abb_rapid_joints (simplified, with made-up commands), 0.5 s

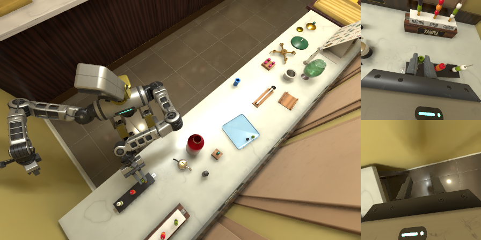R joints 59 122 -36 121 -86 99 78, 236 -529 970, 13 -39 -91, -95 -31 0, 45. L joints 114 3 -95 94 -118 94 100, 513 -37 968, 78 14 -61, 19 -98 1, 17. Torso joints 242. Base. Camera 618 96 1905, -33 18 -92, 41 91 4
T_ROB_R: MoveAbsJ [58.8,121.7,-35.9,121.1,-86.1,99.1,77.6], v10, fine, tool0;
T_ROB_R: g_MoveTo 45.2;
T_ROB_L: MoveAbsJ [113.6,3.3,-95.4,93.6,-118.3,93.7,99.7], v10, fine, tool0;
T_ROB_L: g_MoveTo 16.9;
Set_torso [241.8];
Set_base [0.0,0.0,0.0];

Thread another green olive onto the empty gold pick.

T_ROB_R: MoveAbsJ [58.8,121.7,-35.9,121.1,-86.1,99.2,77.6], v10, fine, tool0;
T_ROB_L: MoveAbsJ [113.6,3.3,-95.3,93.4,-117.8,93.7,99.3], v10, fine, tool0;
T_ROB_L: g_MoveTo 26.9;
Set_base [-0.2,0.1,0.0];
